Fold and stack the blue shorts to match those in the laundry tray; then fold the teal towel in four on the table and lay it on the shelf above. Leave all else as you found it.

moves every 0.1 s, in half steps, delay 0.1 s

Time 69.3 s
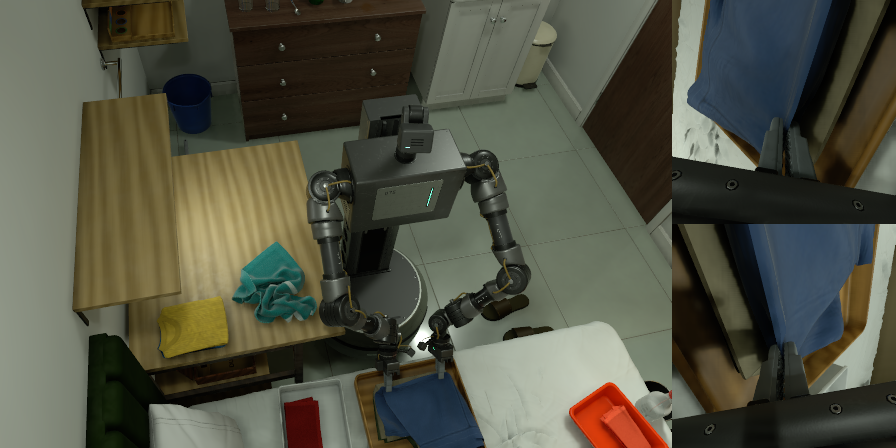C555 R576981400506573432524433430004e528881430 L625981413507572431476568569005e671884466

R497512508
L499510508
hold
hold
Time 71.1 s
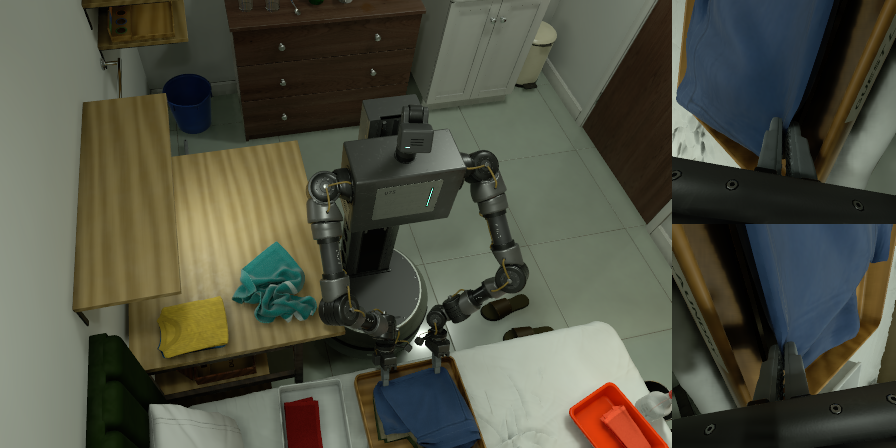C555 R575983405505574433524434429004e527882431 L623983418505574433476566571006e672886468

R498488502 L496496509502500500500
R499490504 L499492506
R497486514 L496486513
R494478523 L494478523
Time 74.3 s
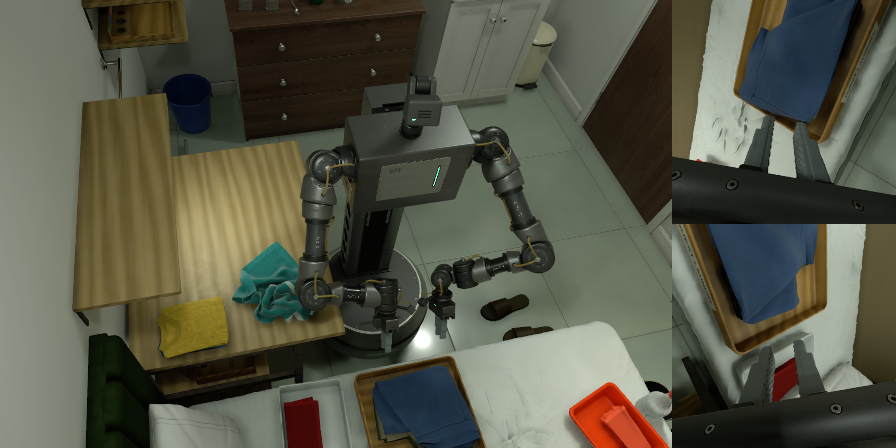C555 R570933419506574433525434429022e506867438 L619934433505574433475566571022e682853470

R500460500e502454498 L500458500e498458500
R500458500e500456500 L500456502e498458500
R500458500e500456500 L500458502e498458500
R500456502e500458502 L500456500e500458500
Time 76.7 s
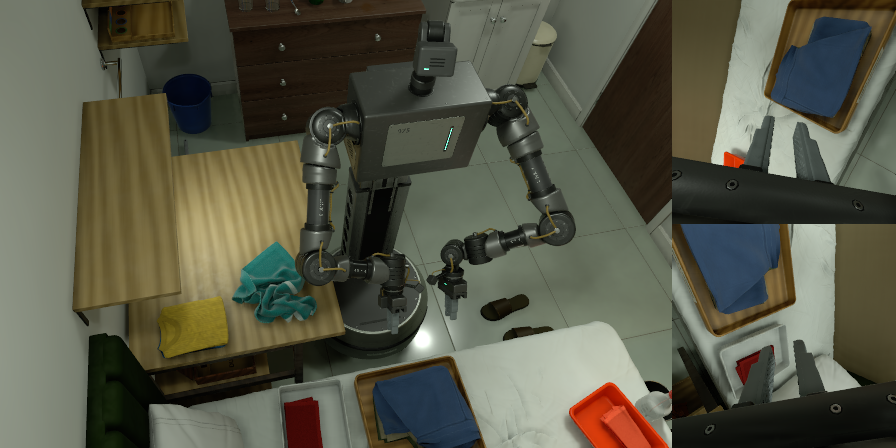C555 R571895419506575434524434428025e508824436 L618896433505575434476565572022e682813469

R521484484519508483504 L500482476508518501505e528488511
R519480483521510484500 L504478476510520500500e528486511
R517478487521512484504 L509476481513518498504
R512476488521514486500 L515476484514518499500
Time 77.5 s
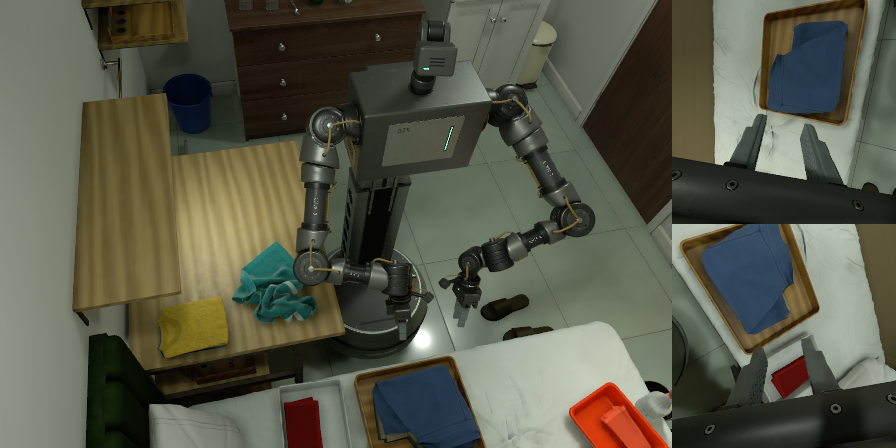C555 R577887414514588454499454411038e505820433 L623887426492585447495553585038e691806471

R495466493521518496503e517448464 L544468504520506491503
R493464495521520498500e516432458 L550464505520504489500
R487462496520520500504e514424458 L553464508523502488504
R486460497520522502500e513420460 L557460510523500488500
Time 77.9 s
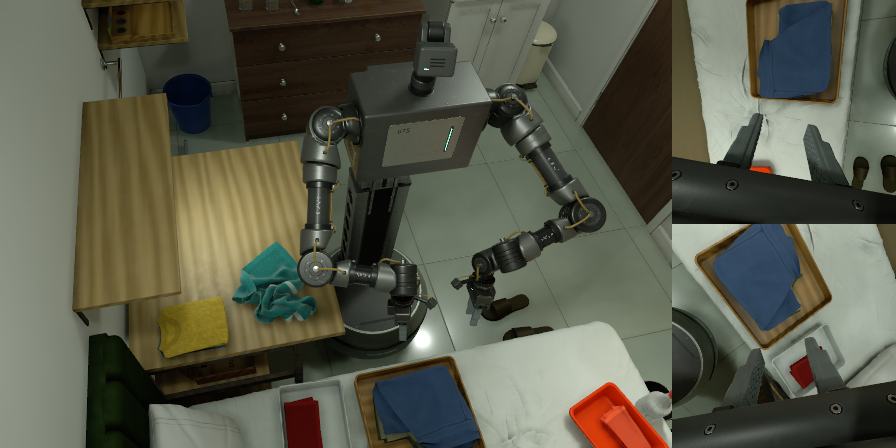C555 R576880412512593466486468406045e509810426 L632881426496591460502540591045e693797468

R482462497520522504500e512424466 L557460510521498487500
R486468499515518505500e511440475 L547466511516496489500e503446482
R488478500509512504500e505460485 L533476508512496492500e497448481
R494488501506506501500 L515486505e496464487
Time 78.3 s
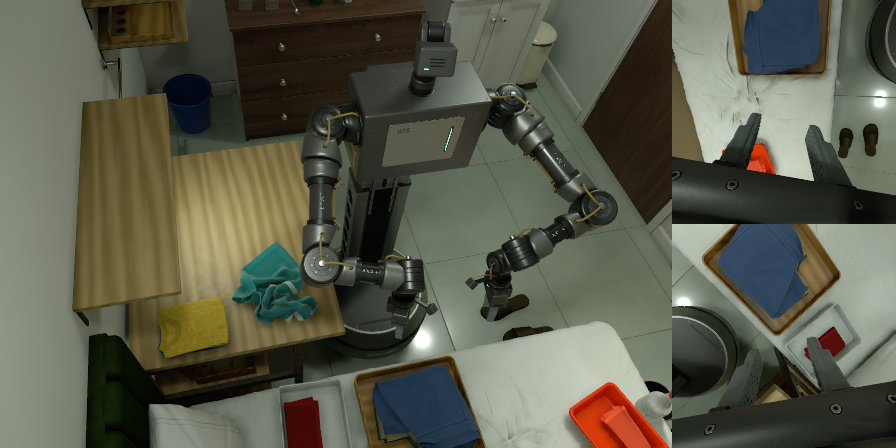C555 R573872412505597478471480406049e511794418 L644872428505596474504526596049e695784464

Le497488495
hold
hold
hold
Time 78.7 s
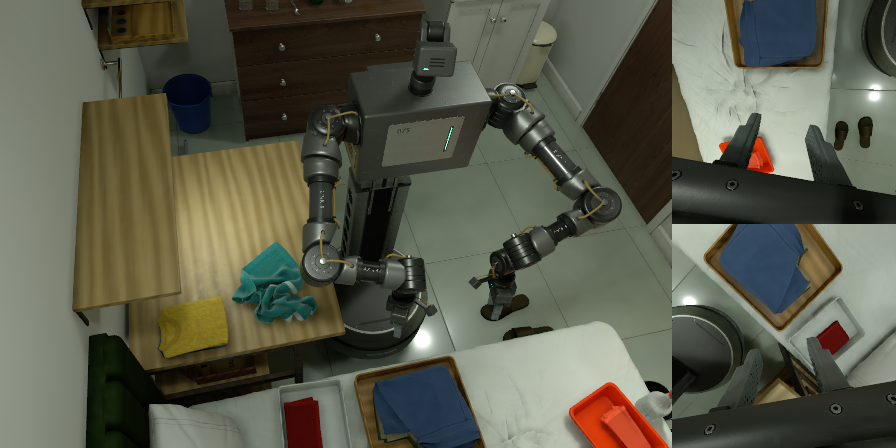C555 R572871412505598480470482406049e511793418 L645871428506597475504525597049e695782463

hold
R501482504500498500503e503476492 L503504494502494502503
R503460507500496500500e505450485 L508506487503486507500
R505434507500494498500e508418479 L514508480504478511500
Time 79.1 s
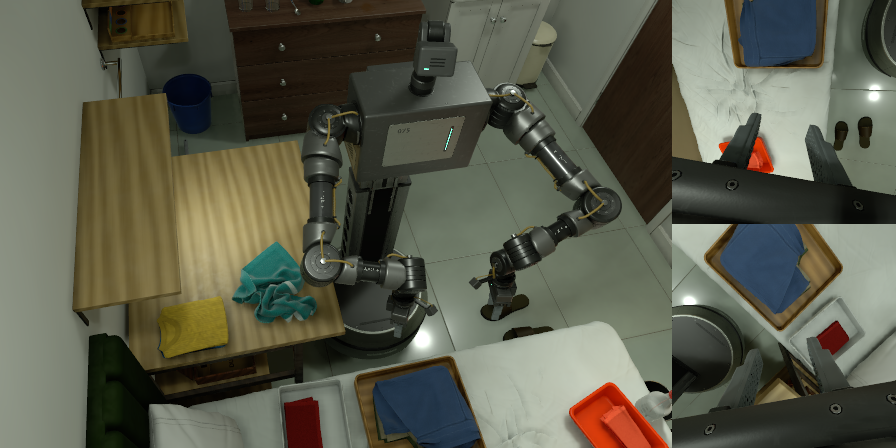C555 R572869412505598480471482406050e511788417 L646872428505597476501524597050e695782464

R506422511502494498500e506402479 L514510476504472513500
R508414514504494499500e509392483 L517512475504468513500
R506412513504492499503e512392492 L517512473503468515503
R506412513504492499500e507390497 L515512472503470515500e507502507
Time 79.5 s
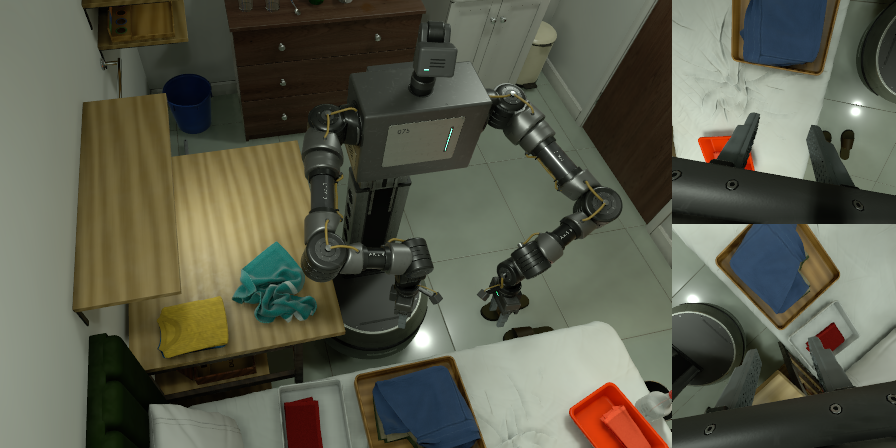C555 R574853414507598481475484405055e513767413 L649874423501598480479520596055e697784466

R506412513502492498500e506386503 L517512473505468515500e505512507
R506414513502492498500e506386509 L517512475506468513500e501516504
R506412511504494499503e501388516 L517510473506468513503
R508414514504494499500e496402520 L515512472503470515500
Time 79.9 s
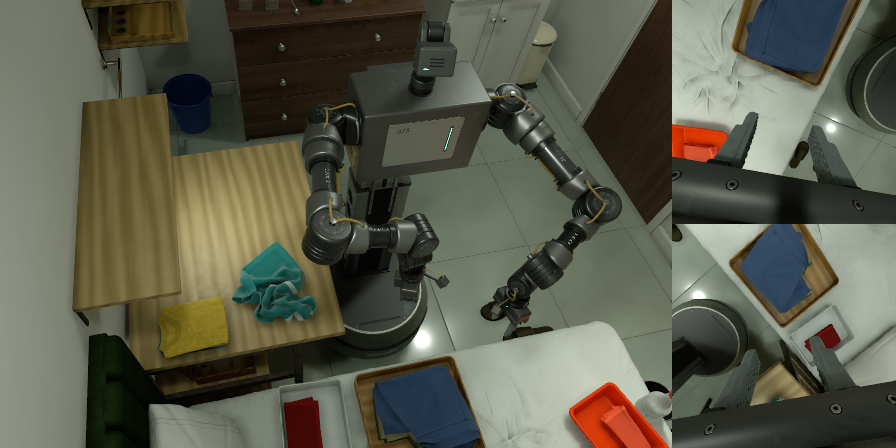C555 R575835417509598483480485403058e513744415 L652877417496599484456513589058e697786466

R506414513504492499500e495406526 L515512472503470515500
R506414513502492500500e493414527 L515512472504468513500
R506418511502492500500e491432525 L513510472504470513500
R506432509502494498500e489452518 L512510478504476511500
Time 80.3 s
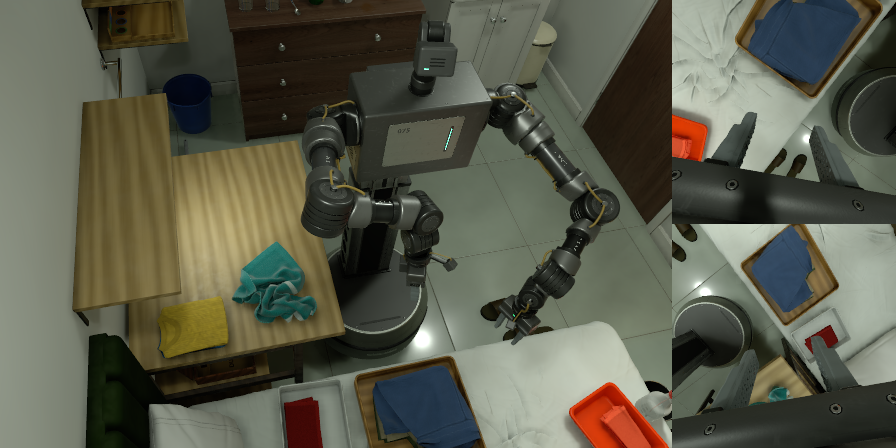C555 R576820419511598485484487402058e513730419 L655879412490598485439506579058e697788467

R503452507502496498500 L509506485503482509500
R501476504 L503502492
hold
hold
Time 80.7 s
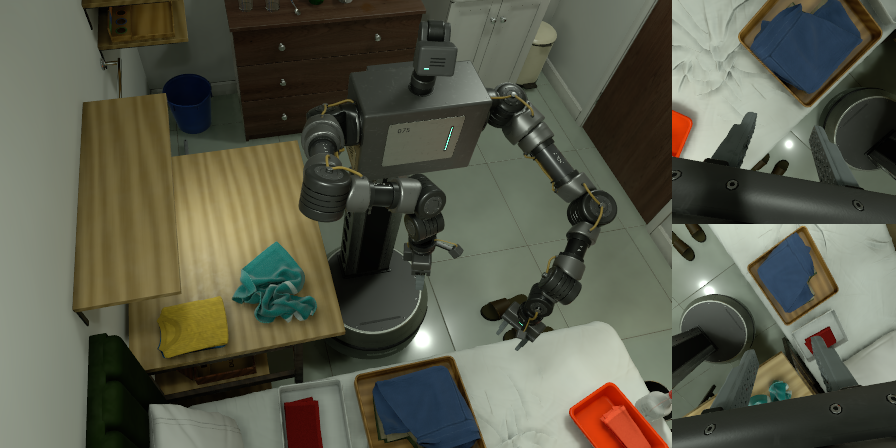C555 R577809421512598487487488402058e511722422 L656880408486598485429500570058e696790467

L502500500500500500500
hold
L500500500
B500500497
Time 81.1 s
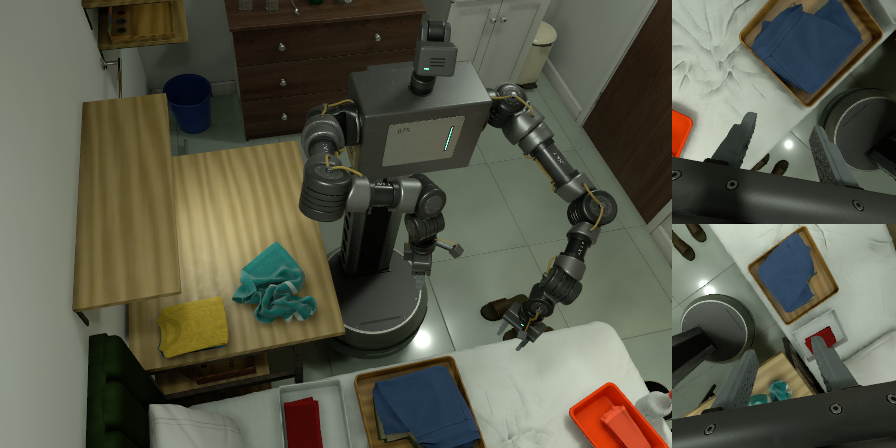C555 R577809421512598487487488402058e511722422 L657880408486598485429500570058e696790467

B502500487
B504500471
R496500497 L496500497 B506500456
L492500497 B508500444
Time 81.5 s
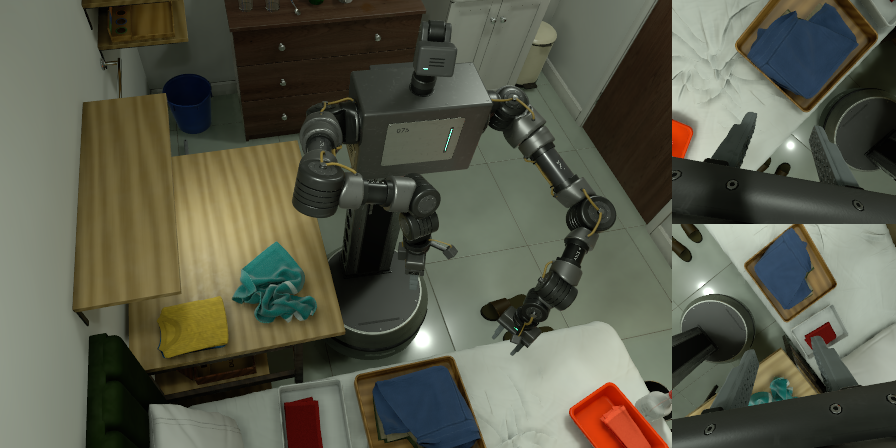C555 R571809420511598486482488402058e507723424 L650880403485598486433500574058e693790461

R492500497 B509499435
R494500499 B510499429
B510499426
L500498502 B510499427
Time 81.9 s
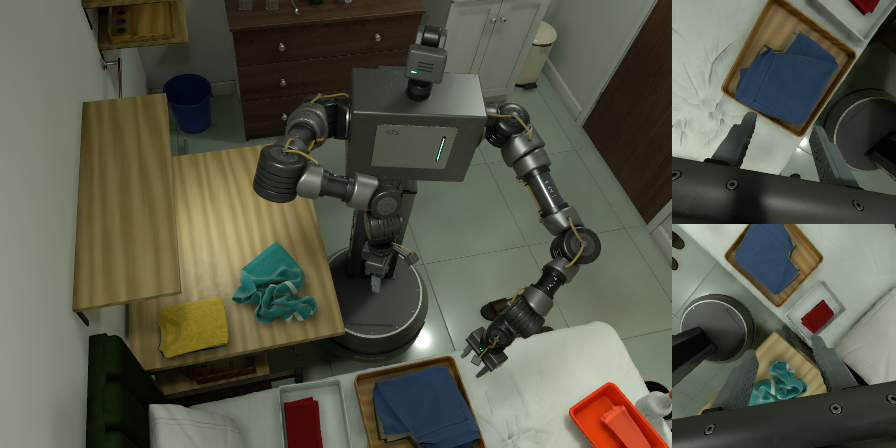C555 R547809418508598484463488408058e487722434 L621880386482598489449500586058e677790436

B509499433
L500500500 B508499439
L502500500 B507499449
B505500462
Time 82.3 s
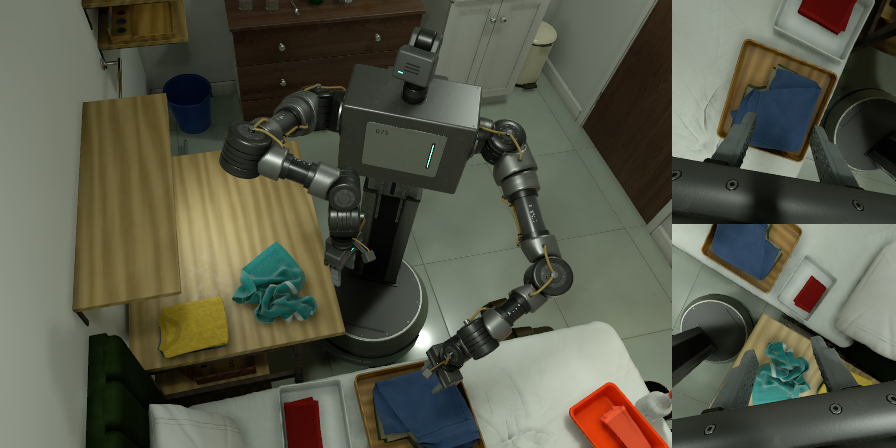C555 R524809421505598483446488417058e467723450 L590880375481598493466500594058e654790413

B503500476
R506498501 L506500501
L508498501
hold
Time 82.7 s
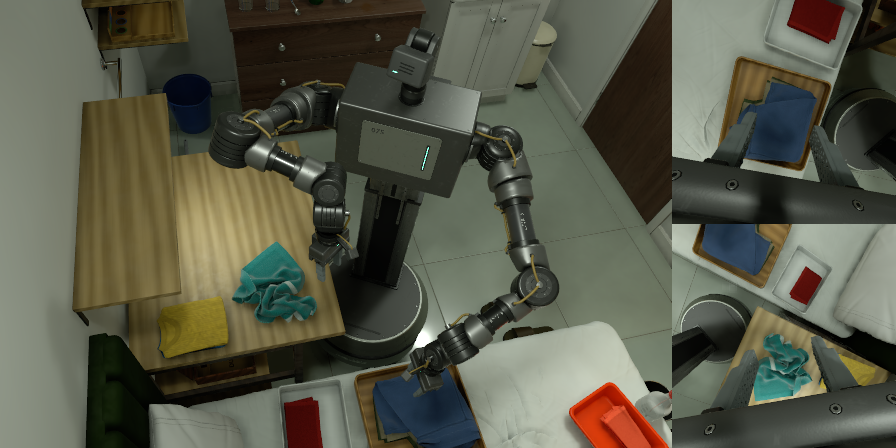C555 R518809423504598483441488420058e461723456 L581880374481598494472500596058e644790405

hold
L498500500
hold
R500500500
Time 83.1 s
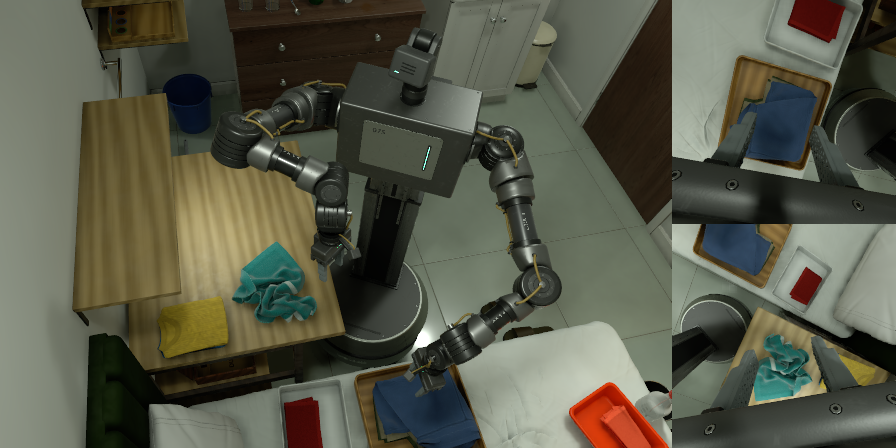C555 R518809423504598483441488420058e461722456 L582880374480598494472500596058e645790406

R502500500
hold
hold
hold
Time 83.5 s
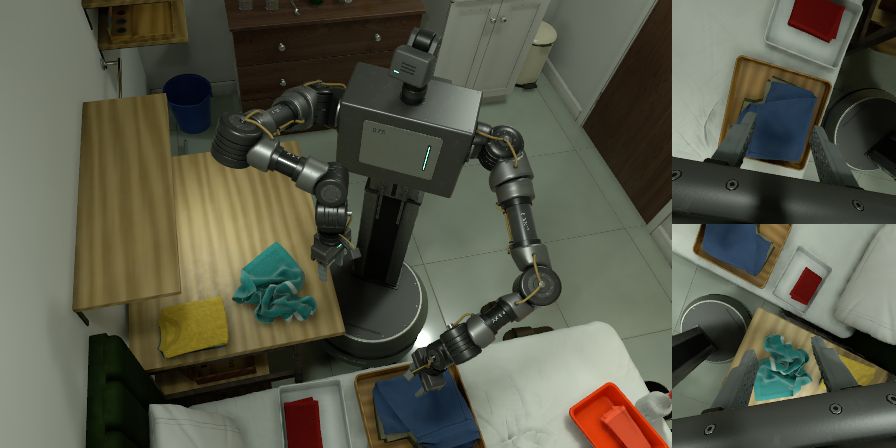C555 R518809423504598483441488420058e461723456 L582880374480598494472500596058e645790406

R498502500 L498502500
R500508500e500508500 L500508500e500508500
R500516500e500516500 L500516500e500516500
R502524500e500524500 L502524500e502524500
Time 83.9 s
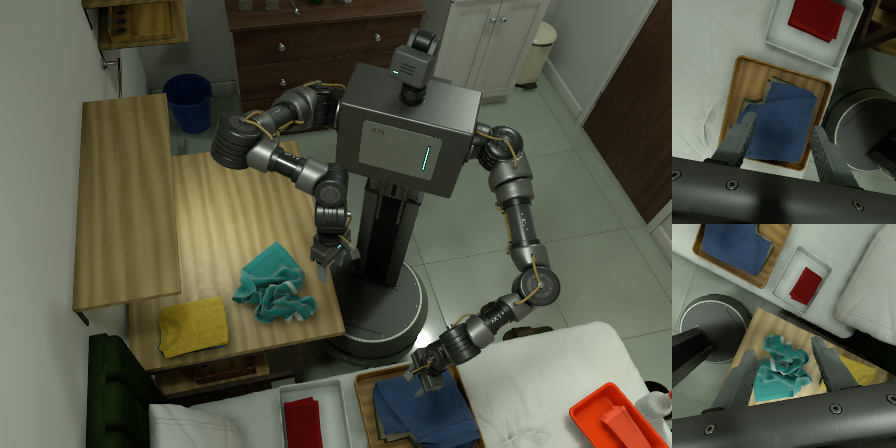C555 R518811423504598483441488420058e461724456 L582882374480598494472500596058e645792406

R500530500e500532500 L500530500e500532500
R500540500e500540500 L500540500e500540500
R500546500e500546500 L500546500e500546500
R500552500e500550498 L500552500e498550502
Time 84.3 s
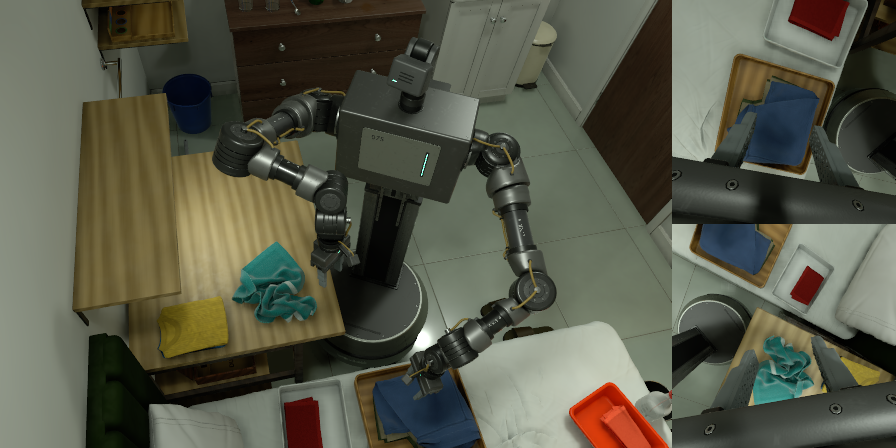C555 R518819423504598483441488420058e461732456 L582890374480598494472500596058e645800406

R500552502e498550498 L500552500e498550502
R500546502e500546498 L500546500e498544500
R500542502e500542500 L500542502e500542500
R500542500e500542500 L500542502e500542500
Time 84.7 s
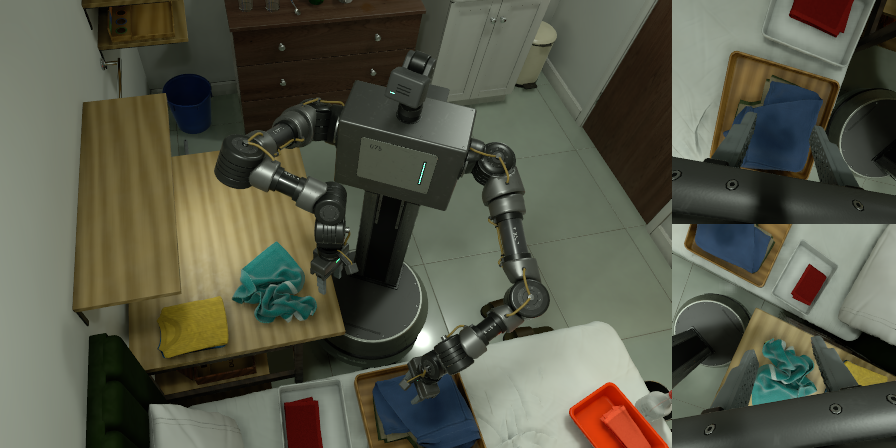C555 R518828423504598483441488420058e461740456 L582899373480598494472500596058e644807406

R500540500e500542500 L500540500e500542500
R500542500e500542500 L500542500e500542500
R500542500e500540500 L500540500e500542500
R500540500e500540500 L500540500e500540500
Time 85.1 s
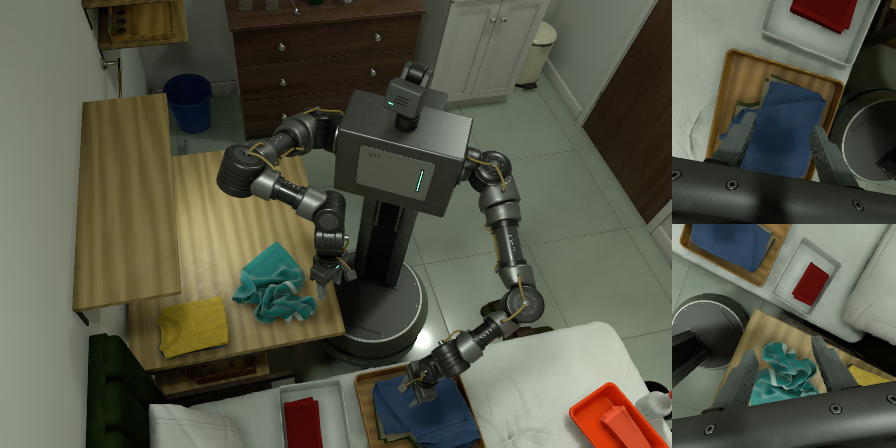C555 R518838423504598483441488420058e461750456 L582909374480598494472500596058e644818406

R500538502e500540500 L500538500e500540500
R500538502e500540500 L500540500e500540500
R500540500e500540500 L500540500e500540500
R500540500e500540500 L500540500e500540500
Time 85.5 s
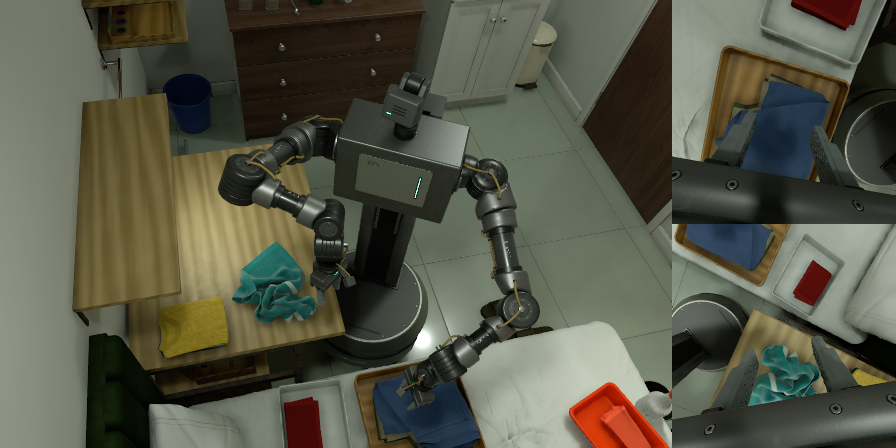C555 R518845423504598483441488420058e461757456 L582916374480598494472500596058e644824406

R500542500e500540500 L500540500e500540500
R500540500e500540500 L500540502e500540500
R500540500e500542500 L500540502e500540500
R500540500e500542500 L500540500e500540500
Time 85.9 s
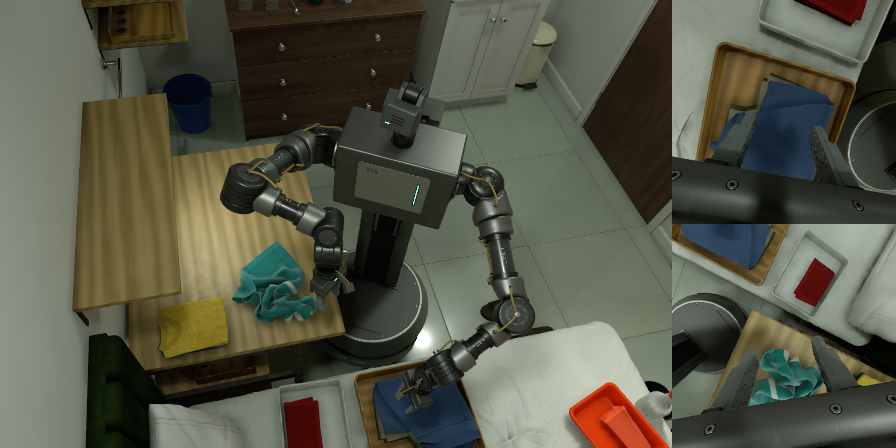C555 R518853423504598483441488420058e461765455 L582924374480598494472500596058e644832406

R500540502e500542500 L500540500e500542500
R500540500e500540502 L500540500e500540500
R500542500e500542500 L500542500e500542500
R500542500e500540500 L500540500e502542500
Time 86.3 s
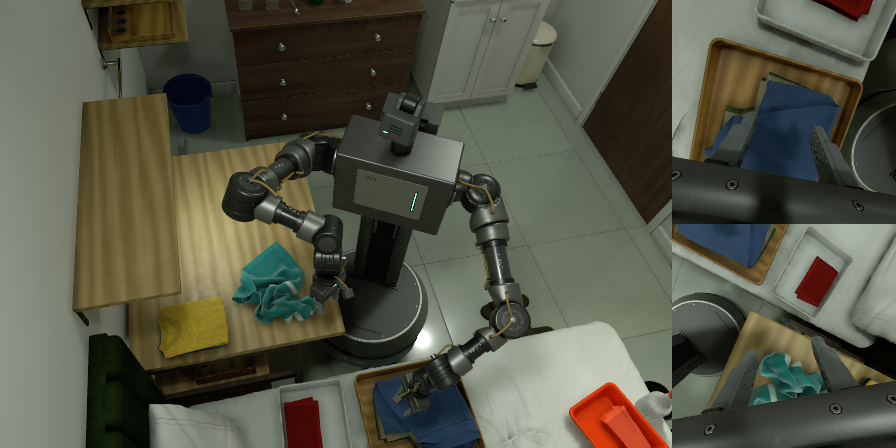C555 R518862423504598483441488420058e461774456 L582933374480598494472500596058e644841406

R500542500e500542500 L500542500e500542500
R500540500e500542500 L500542500e500542500
R500540502e500542500 L500542500e500542500
R500540502e500540500 L500540500e502542500
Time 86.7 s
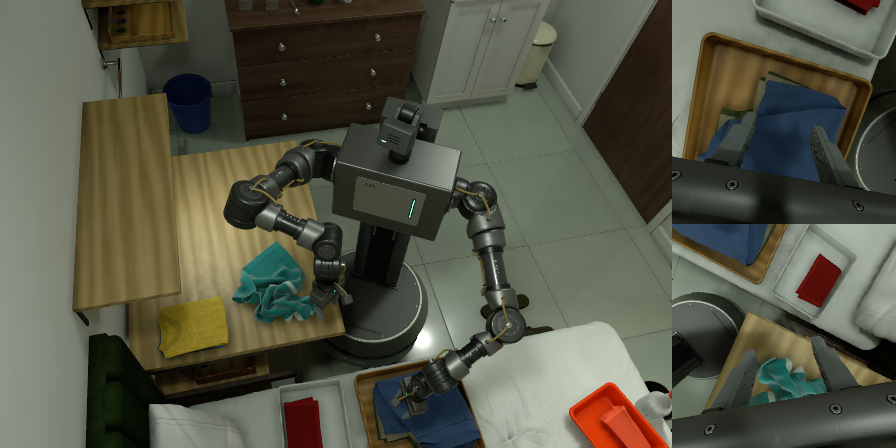C555 R518870423504598483441488420058e461782456 L582942374480598494472500596058e644849406

R500542500e500540500 L500540500e500542500
R500540500e500540500 L500540500e500540500
R500540500e500540500 L500540500e500540500
R500538500e500540500 L500538500e502538500
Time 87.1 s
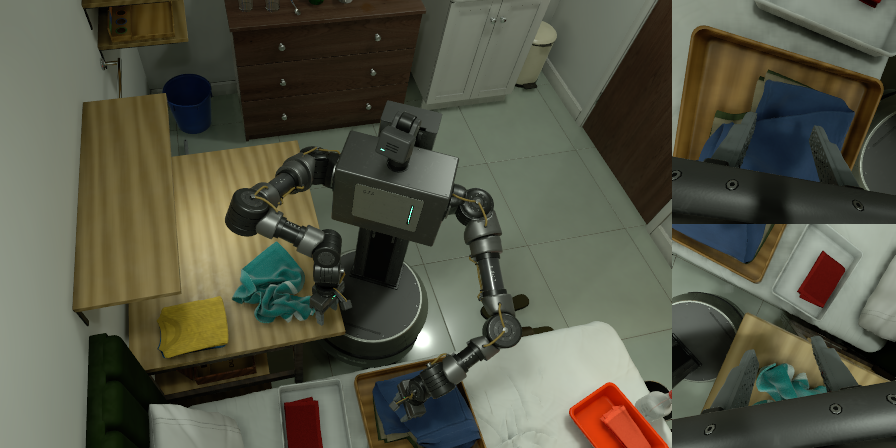C555 R518880423504598483441488420058e461793456 L582951374480598494472500596058e644860406

R500540500e500540500 L500538502e502540500
R500536500e500538502 L500536500e502538498
R500532502e499536504 L500532500e502536498
R500522500e499526504 L500524500e502528498
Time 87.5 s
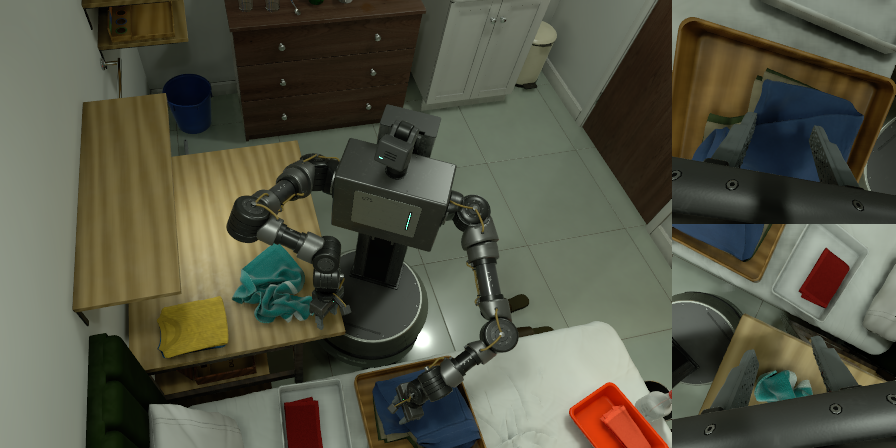C555 R518887423504598483441488420058e461799456 L582958374480598494472500596058e644866406

R500514500e500516502 L500514500e502518498
hold
hold
hold
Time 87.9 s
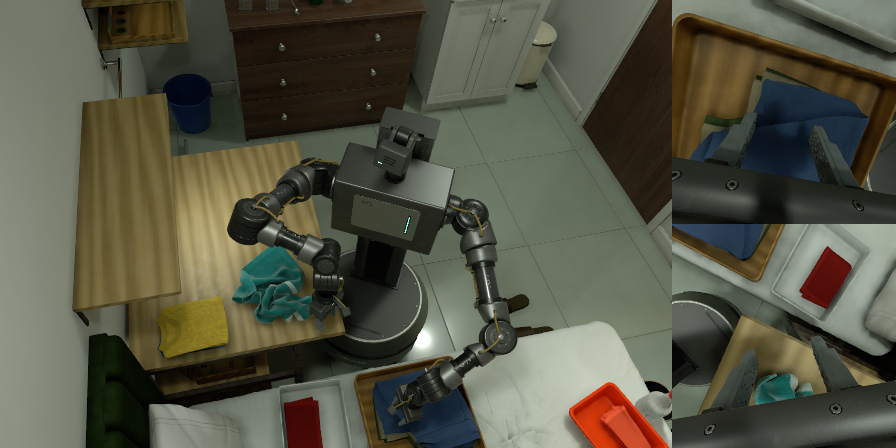C555 R518889423504598483441488420058e461802456 L582960373480598494472500596058e645870406

L494512499500500498500
L487526496501500496500
L479540494503502492500
L477548494504502491500
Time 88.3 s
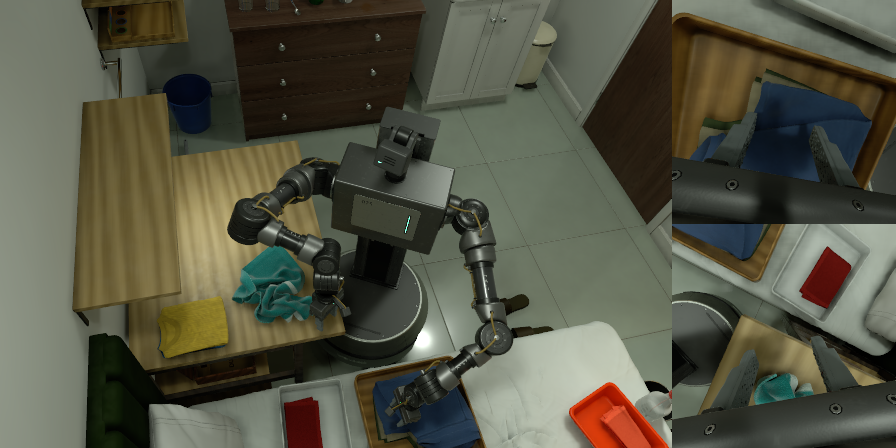C555 R518889423504598483441488420058e461802456 L580965373483598495472500596058e639872405

L481554494502502490500
L489558496501500492500
L492560497501500496500
L496558499
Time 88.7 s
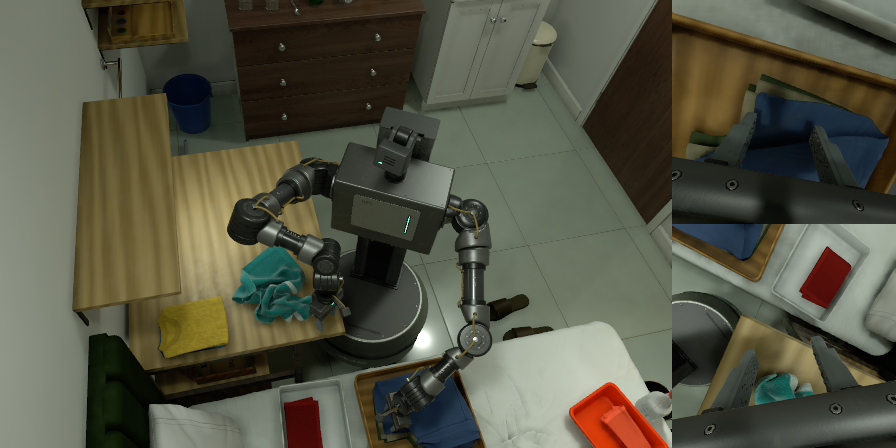C555 R518889423504598483441488420058e461802456 L576976372488599497473500596058e627878407

L500546500
L500532500
L500516500
hold
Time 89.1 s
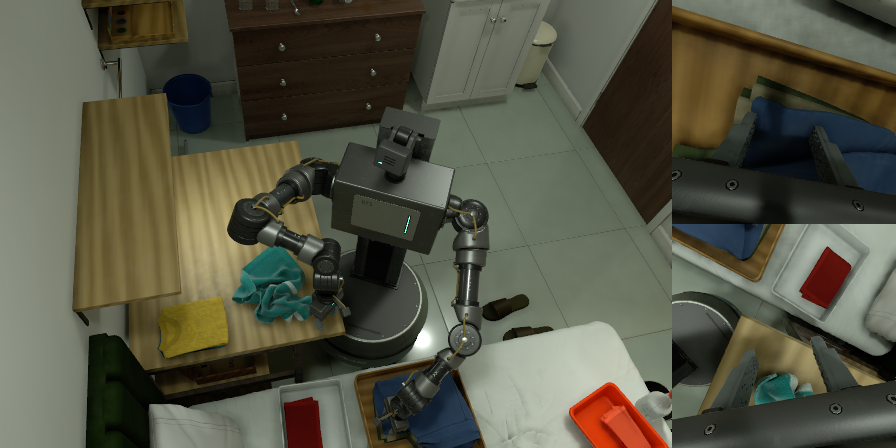C555 R518889423504598483441488420058e461802456 L576983372488599497473500596058e623882409

L500502500
hold
hold
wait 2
L500502500
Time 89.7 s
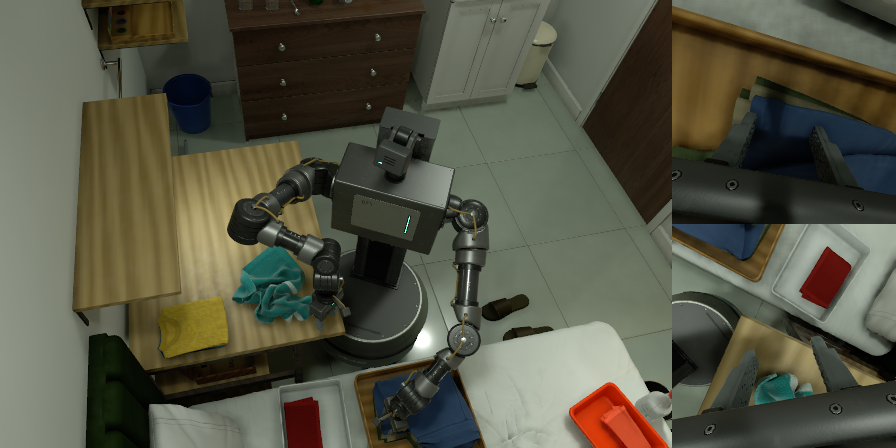C555 R518889423504598483441488420058e461803456 L576984372488599497473500596058e623883409

L500506500
L498508502
L498506500
L500506500
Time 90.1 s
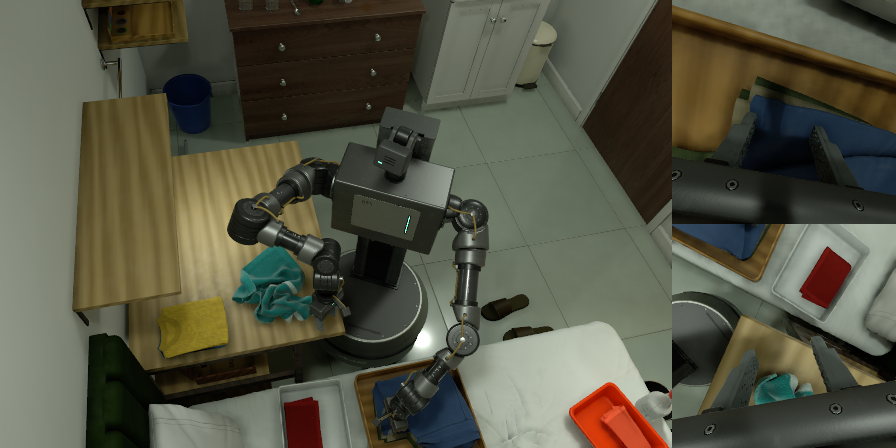C555 R518889423504598483441488420058e461803456 L576984372488599497473500596058e622883409

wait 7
L500506502500500500492
hold
L497506504500500500490
L497506506
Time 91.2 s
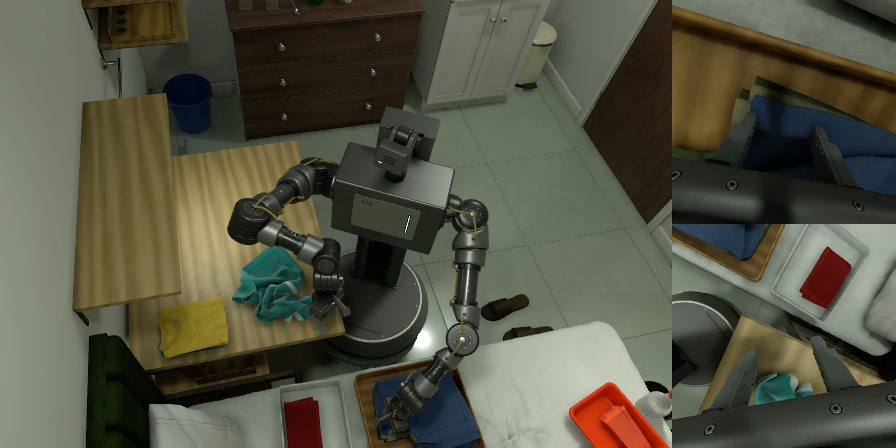C555 R518889423504598483441488420058e461803456 L576985372488599497473500596050e622883409

L499506506500500500490
L499506508
L499506506500500500490
L499506506
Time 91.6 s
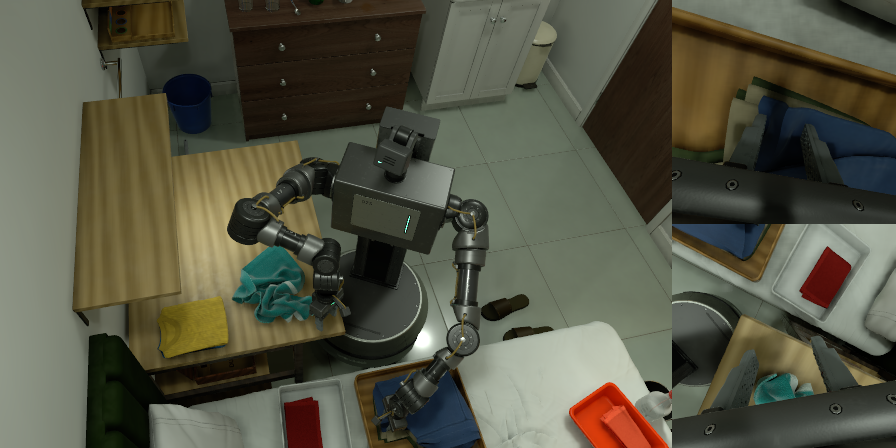C555 R518889423504598483441488420058e461803456 L576985373489599497473500596032e623883409

L499506504500500500490
L499506506500500500490
L499506506500500500493
L499506506
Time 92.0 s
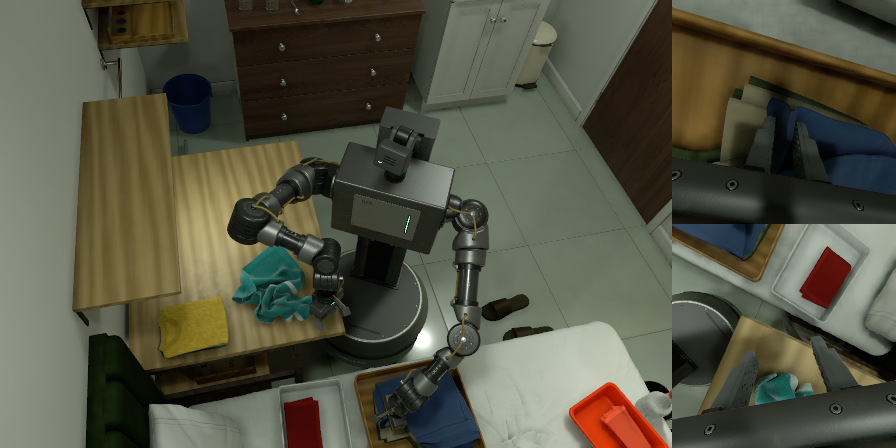C555 R518889423504598483441488420058e461803456 L575985374489599496473501596014e623883409

L499506506502500500493
L499506508502500500493
hold
L499508508
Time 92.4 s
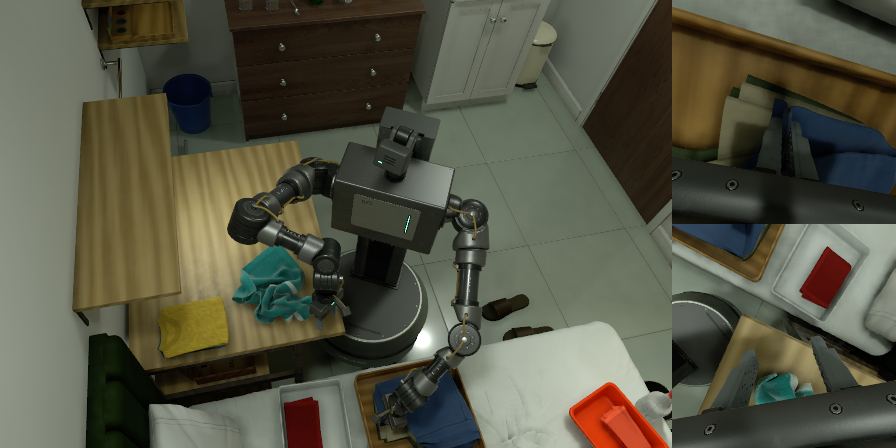C555 R518889423504598483441488420058e461803456 L575984374489599496473500596007e624883409

L499506508
hold
hold
hold
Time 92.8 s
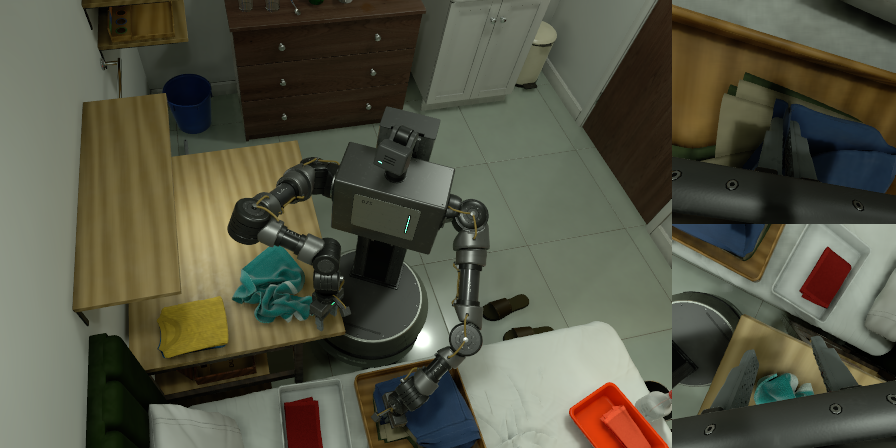C555 R518889423504598483441488420058e461803456 L576984375489599497473500596005e624883409

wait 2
L500492502
L503478505500500502500
L507460505
L511444508500502502500
